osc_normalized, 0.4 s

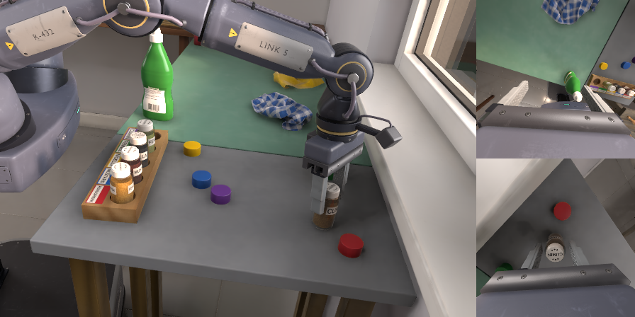R 674 -357 858, 6 -8 -99, -77 -64 0, 54. L 451 157 1111, 0 0 -100, 0 -100 0, 110. Base. Camera 415 -882 1259, 15 84 -52, 99 -13 8

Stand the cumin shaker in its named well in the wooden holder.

[0.002, 0.002, -0.004, -0.005, -0.003, 0.000, 0.39, 0.000, 0.000, 0.000, 0.000, 0.000, 0.000, -1.00, 0.000, 0.000, 0.000]
